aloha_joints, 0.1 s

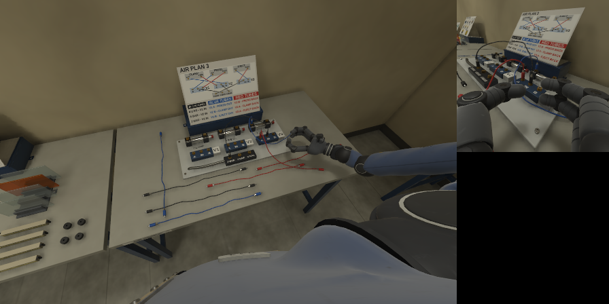R joints 42 81 -101 98 41 24 156, 653 -513 94, 77 62 -16, 63 -77 7, 24, tips 0 -24 158, 15 23 160, -15 22 160. Torso joints 885. Base. Head -16 53. Camera 124 -32 830, 57 -16 -80, -28 -96 -1
[0.727, 1.409, -1.759, 1.714, 0.710, 0.423, 2.717, 0.16, 0.000, -0.024, 0.158, 0.015, 0.023, 0.160, -0.015, 0.022, 0.160, 0.885, 0.000, 0.000, 0.000, -0.287, 0.929]

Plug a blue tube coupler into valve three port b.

[0.809, 1.523, -1.711, 1.822, 0.485, 0.379, 2.564, 0.16, 0.000, -0.024, 0.158, 0.015, 0.023, 0.160, -0.015, 0.023, 0.160, 0.885, 0.000, 0.000, 0.000, -0.286, 0.929]
